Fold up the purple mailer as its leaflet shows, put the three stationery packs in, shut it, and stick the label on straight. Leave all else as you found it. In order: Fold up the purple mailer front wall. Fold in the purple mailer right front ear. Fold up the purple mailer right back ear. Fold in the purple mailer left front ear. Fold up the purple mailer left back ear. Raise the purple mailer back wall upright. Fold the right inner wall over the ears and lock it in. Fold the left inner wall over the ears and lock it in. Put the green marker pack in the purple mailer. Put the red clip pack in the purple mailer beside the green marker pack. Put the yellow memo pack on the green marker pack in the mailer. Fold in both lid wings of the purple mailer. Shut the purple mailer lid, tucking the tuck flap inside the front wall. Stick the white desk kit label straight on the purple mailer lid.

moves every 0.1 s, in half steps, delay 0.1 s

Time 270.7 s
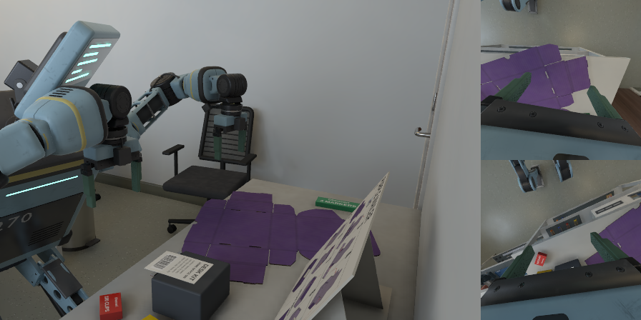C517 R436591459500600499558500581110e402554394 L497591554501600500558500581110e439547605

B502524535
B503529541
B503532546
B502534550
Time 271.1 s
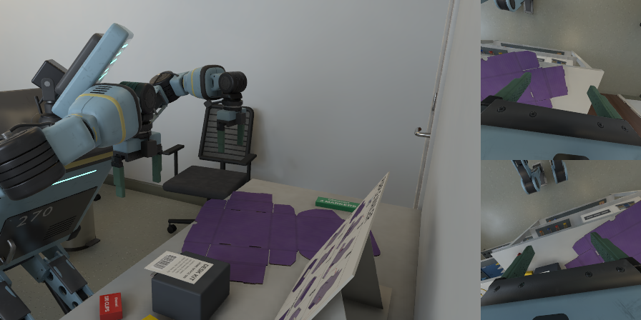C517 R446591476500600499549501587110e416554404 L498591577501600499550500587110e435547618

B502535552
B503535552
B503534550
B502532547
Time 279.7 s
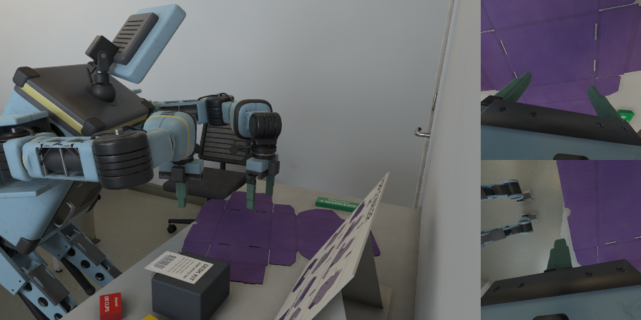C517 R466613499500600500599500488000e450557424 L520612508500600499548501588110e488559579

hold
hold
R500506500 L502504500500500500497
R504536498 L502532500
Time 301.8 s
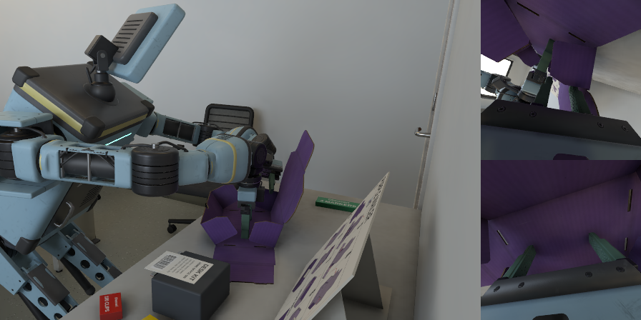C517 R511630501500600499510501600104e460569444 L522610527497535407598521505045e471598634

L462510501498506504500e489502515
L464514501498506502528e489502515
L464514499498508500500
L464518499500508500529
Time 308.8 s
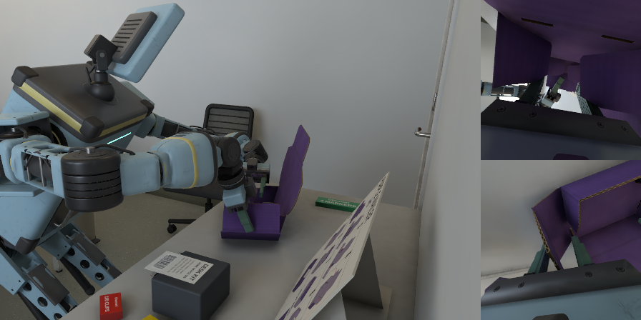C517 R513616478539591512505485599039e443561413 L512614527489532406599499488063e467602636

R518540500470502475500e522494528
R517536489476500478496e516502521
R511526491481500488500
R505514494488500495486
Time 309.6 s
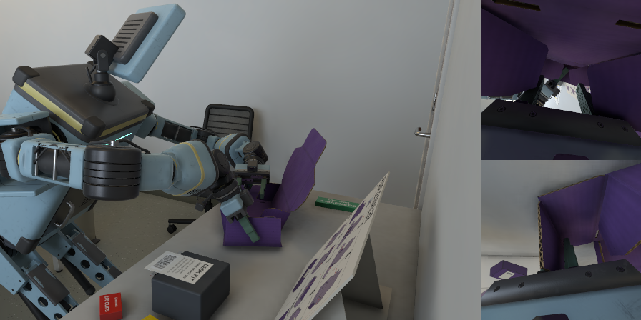C517 R516624476554584493505506600007e446562416 L513616526491533406599497489063e467603636

L500508500
hold
R502502500500500498500
hold
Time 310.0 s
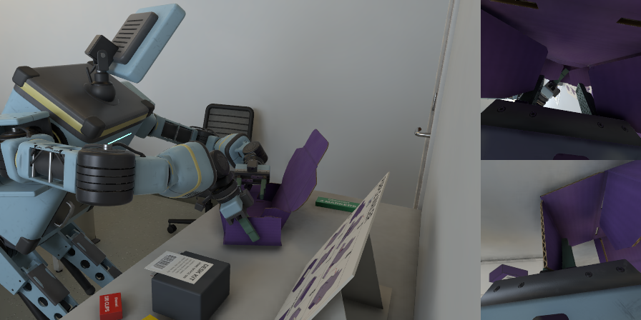C517 R516624476554584497505500600007e445562415 L513616526491533406599497489063e467603636

hold
R500512498500500500500
R500522498
R500528498
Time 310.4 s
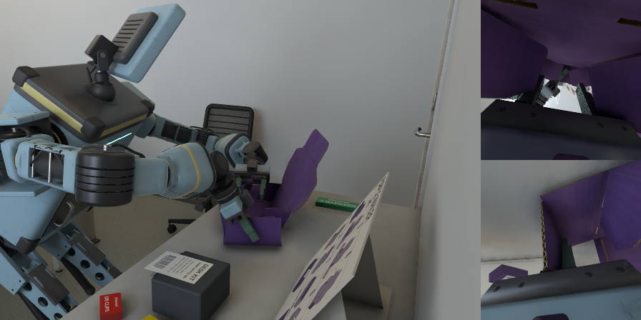C517 R516625475554584497505500600007e445564414 L513616526491533406599497489063e467603636

R500530500
R500540500
R500550498
R500550498
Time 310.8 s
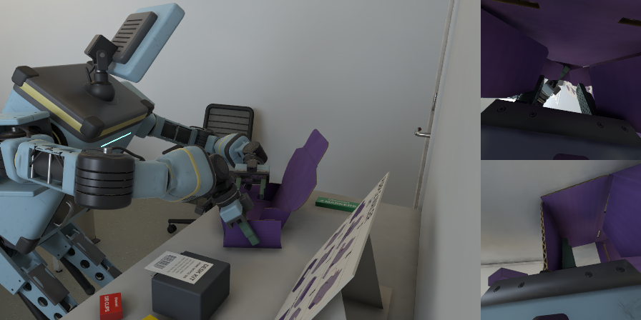C517 R516626475554584497505500600007e445564415 L513615526491533406599497489062e467603636

hold
hold
hold
R502540504500500496505
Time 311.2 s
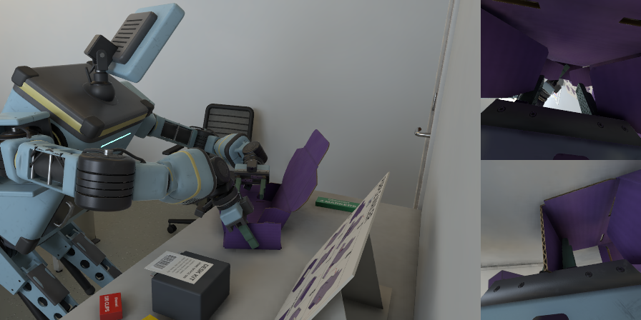C517 R516628475553585497505501600008e445565415 L513616526491533406599497489062e467603636

R502546504
R502552502
R502556498
hold
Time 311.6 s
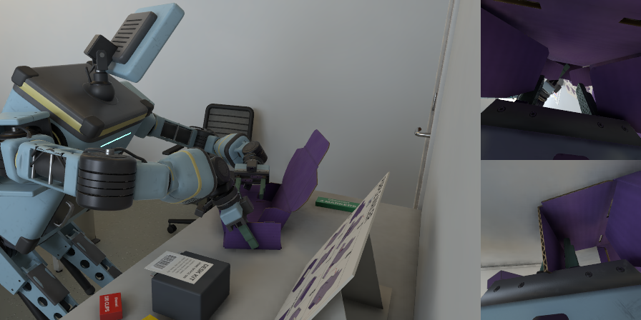C517 R516628475553585497505501600014e445565415 L512615526491533406599497489062e467603636

hold
R504554498503500494497
hold
hold
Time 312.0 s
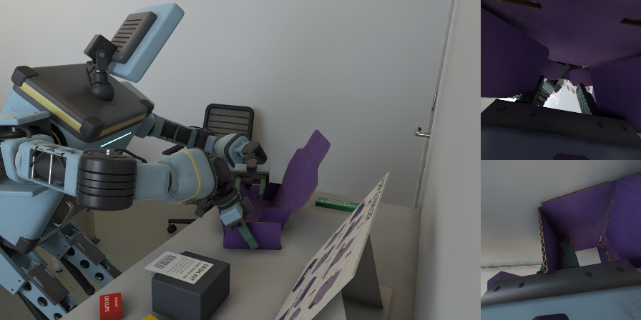C517 R516629475552585497505501600012e445565415 L512615526491533406599497489062e467603636

R504552500
hold
hold
R504538500499500494503
R504524500497500494508
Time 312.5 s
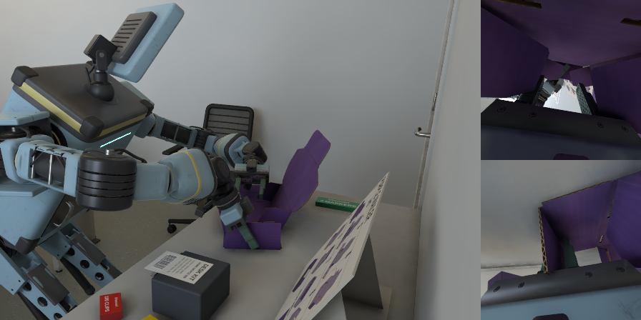C517 R516628475552585496506501600012e445565415 L512615526491533406599497489062e467603636

R506512501495498492500
R506496497495500492504
R506484499495500494500
R506478501494500495508
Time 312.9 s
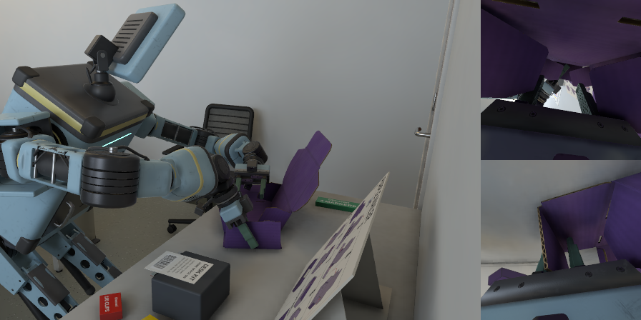C517 R516627476553585493505505600024e446564417 L513616526491533406599497489063e467603636

R504482504494500495500
R501492508494500497486
R502498504500500498500
R502500498506500499477
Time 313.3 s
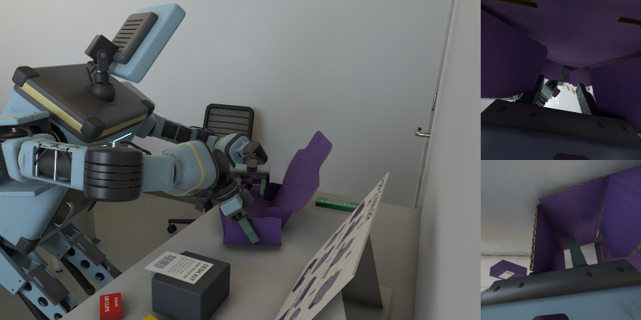C517 R516624477554584490505508600018e447562418 L513615526491533406599497489063e467603636

R501500494512500499500
R500498496514500499500
hold
hold
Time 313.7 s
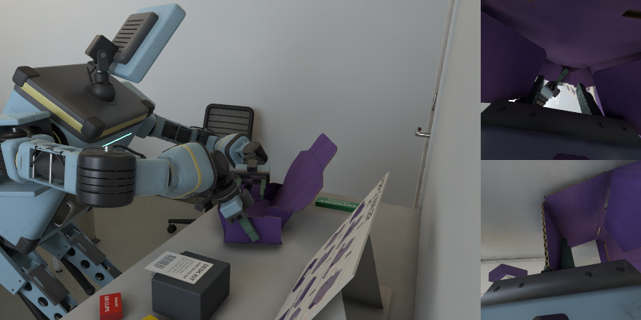C517 R516624476554584497505500600004e445563415 L513616526491533406599497489062e467603636

hold
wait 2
R502504498
hold
hold
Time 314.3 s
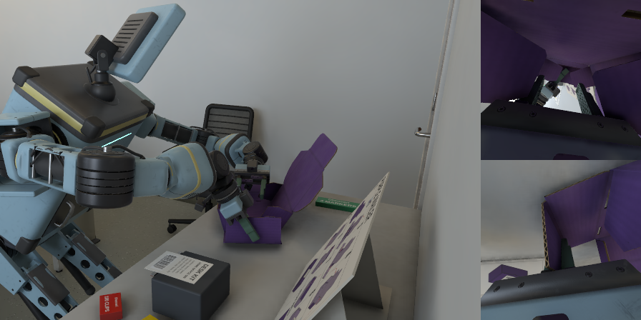C517 R516624476554584497505500600004e445564415 L513616526491533406599497489062e467603636

hold
R502504496500500500506
R501508494
R500510496
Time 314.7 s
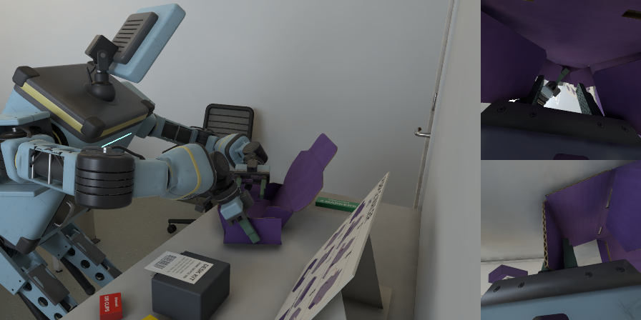C517 R516625475554584497505500600010e444564414 L513616526491533406599497489063e467603636

R500510500
R500508502
R500510502
R500518502500500500503
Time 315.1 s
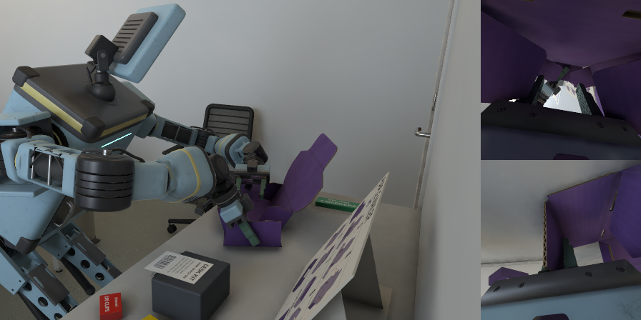C517 R516626475554584497505500600010e444565414 L513616526491533406599497489063e467603636

R500526500e504504504
R500534500500500500495e505510506
R500540500
R500540498
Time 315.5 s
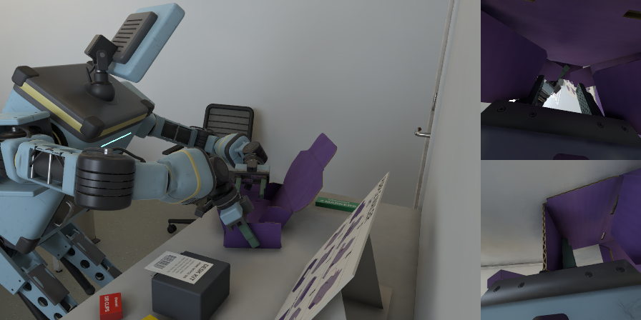C517 R516628475554584498505500600008e445565415 L513616526491533406599497489062e467603636

R502540498
hold
hold
hold
hold
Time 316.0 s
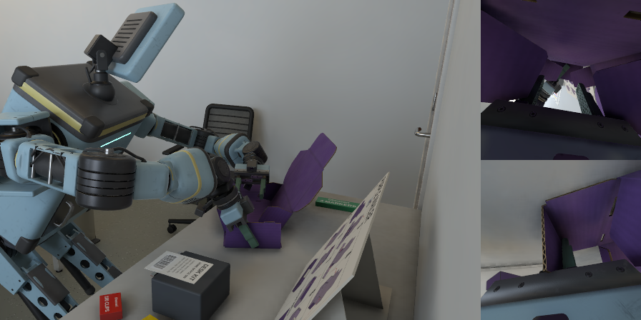C517 R516628476552585498505500600008e445565415 L513616526491533406599497489062e467603636

R505542494
R505546494499502494503
R505552494
R505554494
R505556494
R505554492
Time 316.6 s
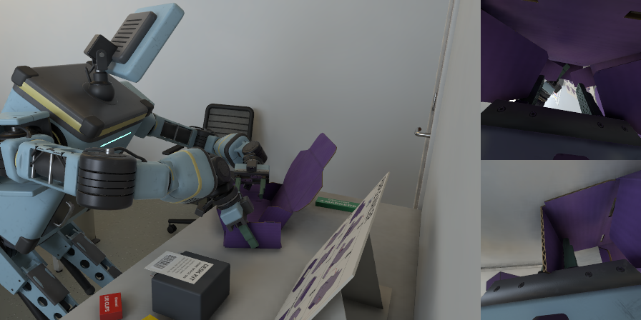C517 R516628476552585498505500600011e445565415 L512615526491533406599497489062e467603636

hold
hold
hold
R505556490501500492503
